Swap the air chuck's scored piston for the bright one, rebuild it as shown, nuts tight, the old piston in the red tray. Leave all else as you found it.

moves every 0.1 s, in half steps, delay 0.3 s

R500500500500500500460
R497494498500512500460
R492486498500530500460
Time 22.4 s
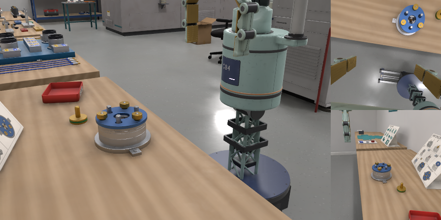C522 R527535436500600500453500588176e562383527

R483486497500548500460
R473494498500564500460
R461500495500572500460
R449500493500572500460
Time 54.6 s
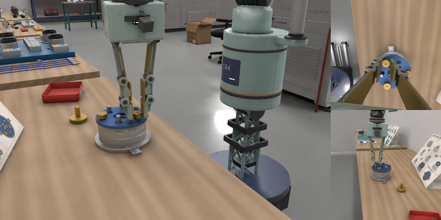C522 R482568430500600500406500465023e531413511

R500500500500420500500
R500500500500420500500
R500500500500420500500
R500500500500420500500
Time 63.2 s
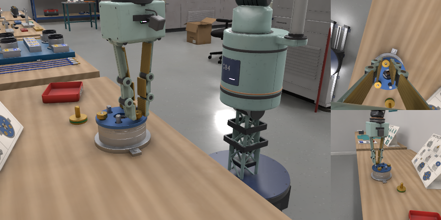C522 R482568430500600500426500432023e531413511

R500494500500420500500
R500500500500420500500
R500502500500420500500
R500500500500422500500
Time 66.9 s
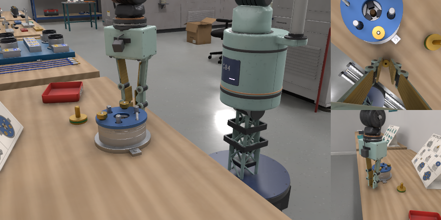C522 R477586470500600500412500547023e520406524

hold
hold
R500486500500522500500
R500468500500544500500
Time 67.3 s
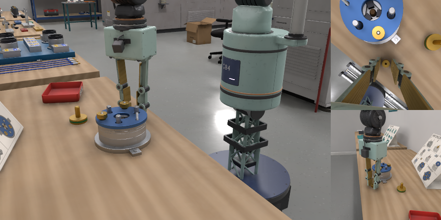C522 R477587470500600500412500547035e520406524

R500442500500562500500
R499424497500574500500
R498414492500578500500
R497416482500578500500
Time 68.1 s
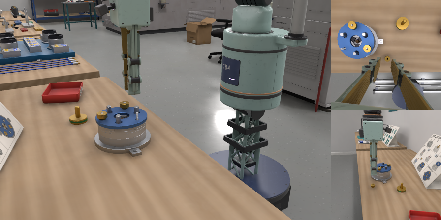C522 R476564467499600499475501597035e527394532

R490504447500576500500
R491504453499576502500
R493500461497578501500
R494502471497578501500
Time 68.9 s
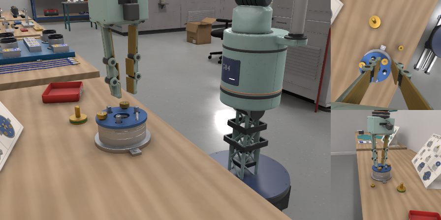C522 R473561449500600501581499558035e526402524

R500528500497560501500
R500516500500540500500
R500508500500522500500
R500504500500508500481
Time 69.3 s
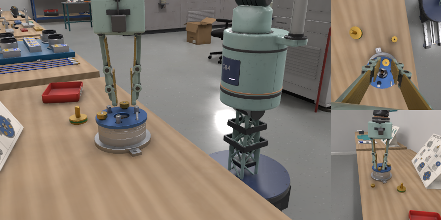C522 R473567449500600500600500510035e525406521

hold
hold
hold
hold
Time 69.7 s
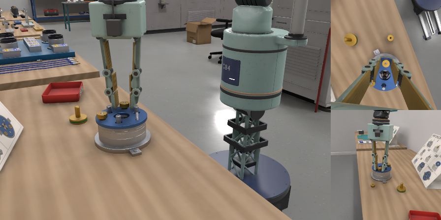C522 R473569449500600500599500489035e524407521

hold
R500500500500498500491
hold
hold
R500500500500466500500
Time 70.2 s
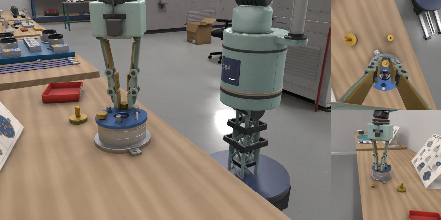C522 R473569449500600500599500490023e524407521

R500500500500432500500
R500500500500420500500
R500500500500420500500
R500500500500420500500
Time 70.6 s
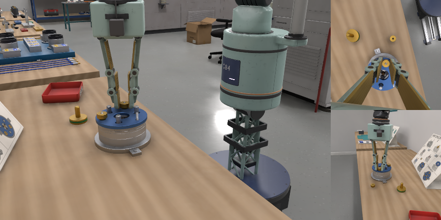C522 R473569449500600500600500509023e524407521

R500500500500420500500
R500500500500422500500
R500500500500420500500
R500500500500420500500
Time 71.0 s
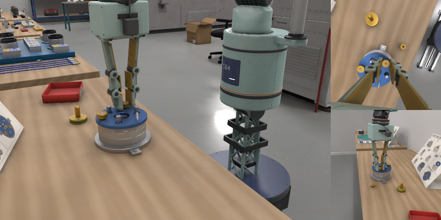C522 R473569449500600500581500559023e524407521

R500500500500420500500
R500500500500420500500
R500500500500420500500
R500500500500420500500
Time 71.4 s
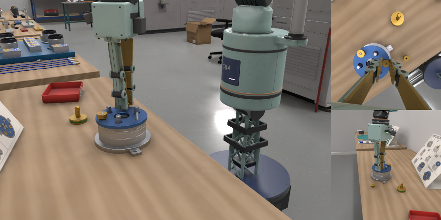C522 R473569449500600500532500595023e524407521

R500500500500420500500
R500500500500420500500
R500500500500422500500
R500500500500422500500
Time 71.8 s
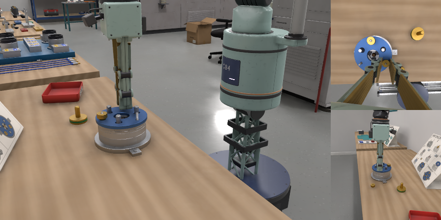C522 R473569449500600500463500593023e524406521

R500500500500420500500
R498500499500418500500
R498500499500420500500
R500500500500420500500
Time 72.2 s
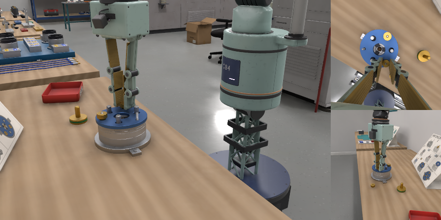C522 R473569449500600500416500555023e525406521

R500500500500420500500
R500500500500420500500
R498500499500420500500
R498500499500420500500
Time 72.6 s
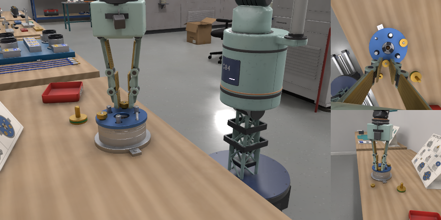C522 R473569449500600500400500496023e524406521

R498500499500420500500
R500500500500422500500
R500500500500420500500
R498500499500420500500
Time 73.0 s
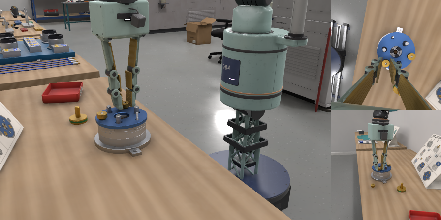C522 R473569449500600500421500438023e524406521

R498500499500420500500
R498500499502420501500
R500500500502420501500
R500500500500420500500
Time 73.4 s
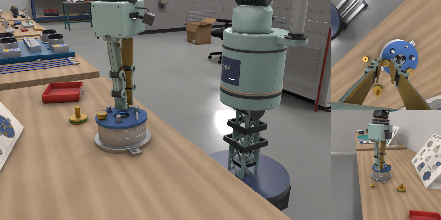C522 R473569449500600500471500404023e524406521

R500500500500430500510
R500500500500462500509
hold
R498500499500500500500
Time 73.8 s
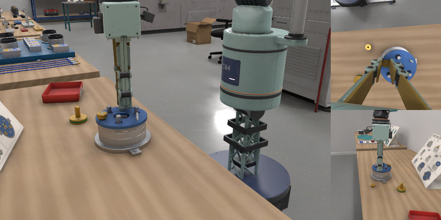C522 R473569449500600500525500403023e524406521

R500500500500512500500
R500500500500542500500
R500500500500568500500
R500500500500580500500
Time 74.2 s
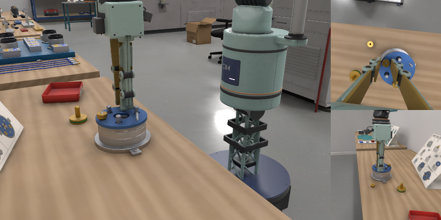C522 R473569449500600500541500409033e524407521

R500500500500582500500
R500500500500580500500
R500500500500580500500
R500500500500580500500
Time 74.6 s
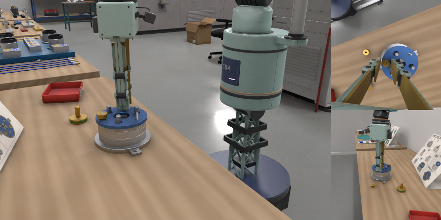C522 R473569449500600500490500401032e524407521

R500500500500578500500
R500500500500578500500
R500500500500580500500
R500500500500580500500
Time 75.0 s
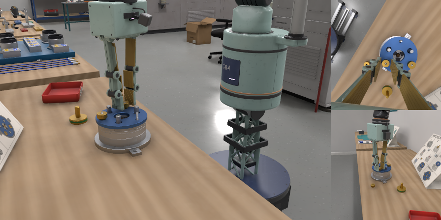C522 R473569449500600500434500425032e524406521

R500500500500580500500
R500500500500580500500
R500500500500580500500
R500500500500580500500
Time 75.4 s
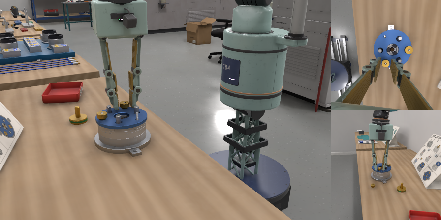C522 R473569449500600500405500470032e524406521

R500500500500578500500
R500500500500578500500
R500500500500580500500
R500500500500580500500
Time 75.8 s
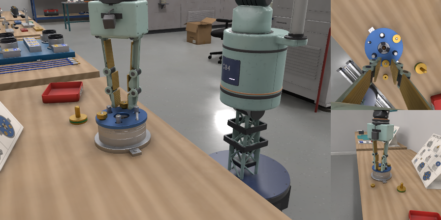C522 R473569449500600500408500538032e524406521

R500500500500580500500
R500500500500580500500
R500500500500580500500
R500500500500580500500
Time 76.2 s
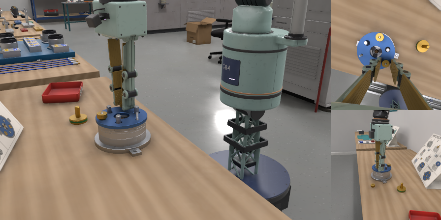C522 R472569449500600500447500585032e524406521

R500500500500580500500
R500500500498580499500
R500500500498580499500
R500500500500578500500
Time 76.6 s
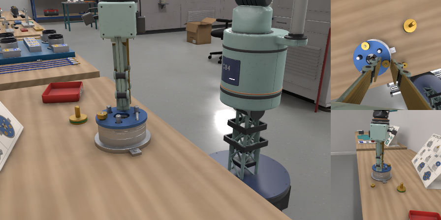C522 R472569449500600500506500600032e524406521

R501500498500578500500
R500500500500580500500
R500500500500580500500
R500500500500578500500
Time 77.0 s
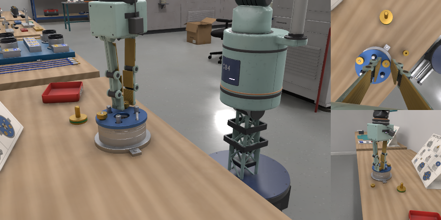C522 R472569449500600500557500583032e524406521

R500500500500580500500
R500500500500580500500
R500500500500564500500
R500500500500532500500
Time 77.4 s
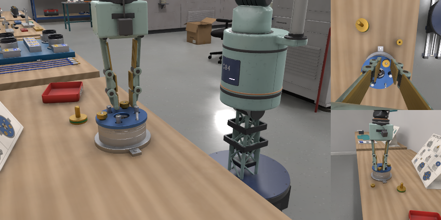C522 R473569449500600500596500527032e524406521

hold
hold
R500500500500498500484
hold
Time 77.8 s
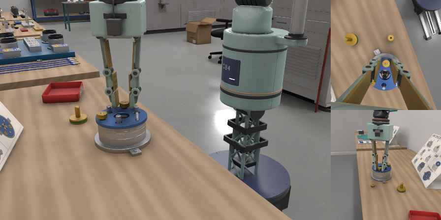C522 R473569449500600500599500490032e524406521

hold
hold
hold
R500500500500500500491
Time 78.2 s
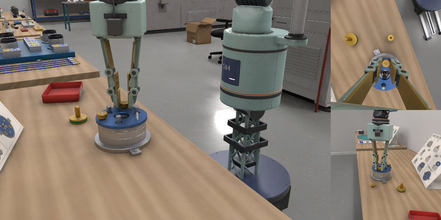C522 R473569449500600500600500490024e524406521

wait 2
R500500500500466500500
R500500500500432500500
R500500500500420500500
R500500500500420500500
R500500500500420500500
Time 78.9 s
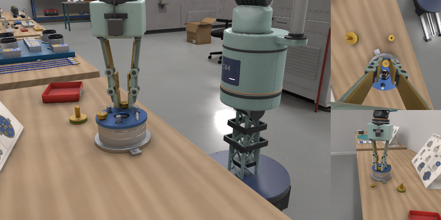C522 R473569449500600500600500494023e524406521

R500500500500420500500
R498500499500420500500
R498500499500422500500
R498500499500422500500
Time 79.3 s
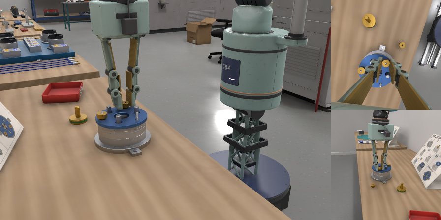C522 R473569449500600500581500559023e524406521

R498500499500420500500
R498500499500418500500
R498500499500420500500
R498500499500420500500
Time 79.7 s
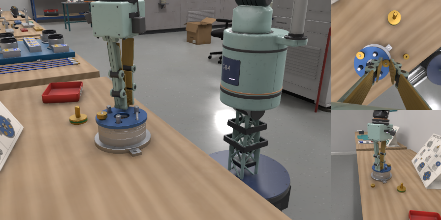C522 R473569449500600500532500595023e524406521

R498500499500420500500
R498500499500420500500
R498500499499420502500
R498500499499420502500
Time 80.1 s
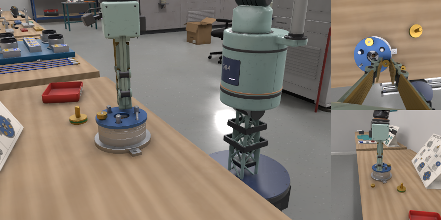C522 R473569449500600500471500596023e524406521

R498500499500422500500
R498500499500420500500
R498500499499420502500
R498500499499420502500
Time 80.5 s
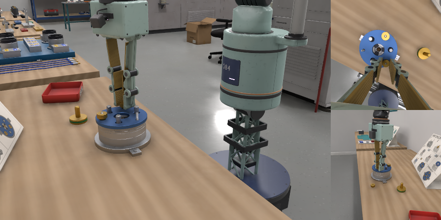C522 R473569449500600500421500561023e524406521

R498500499500420500500
R498500499500420500500
R498500499500420500500
R500500500500420500500
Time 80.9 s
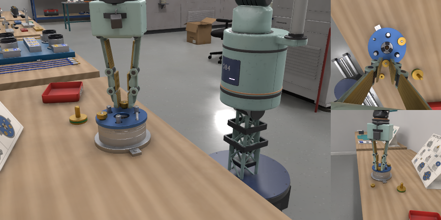C522 R473569449500600500401500511023e524406521

R500500500500420500500
R500500500500420500500
R500500500500420500500
R500500500500420500500
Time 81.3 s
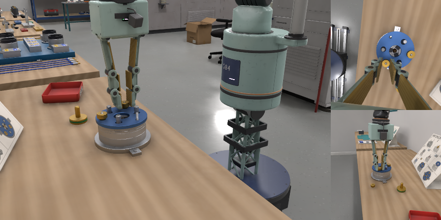C522 R473569449500600500413500451023e524406521

R500500500500420500500
R500500500500420500500
R500500500500420500500
R500500500500420500500
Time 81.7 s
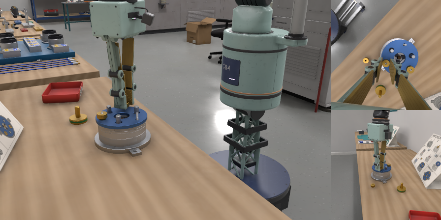C522 R473569449500600500457500410023e524406521

R500500500500430500510
R500500500500462500509
hold
hold
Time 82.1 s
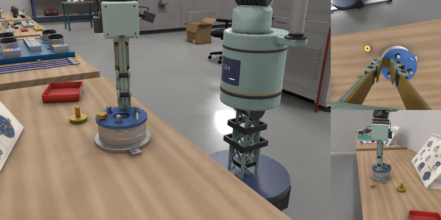C522 R473569449500600500525500403023e524406521

hold
hold
hold
hold
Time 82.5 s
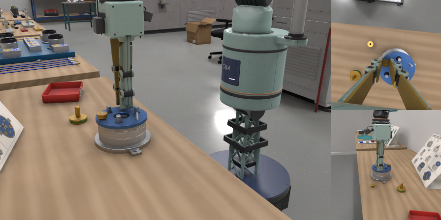C522 R473569449500600500542500409023e524406521

R500500500500510500500
R500500500500540500500
R500500500500568500500
R500500500500580500500
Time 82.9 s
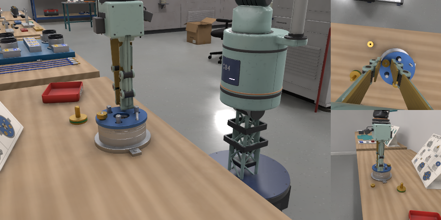C522 R473569449500600500541500409033e524406521

R500500500500582500500
R500500500500580500500
R500500500500580500500
R500500500500580500500
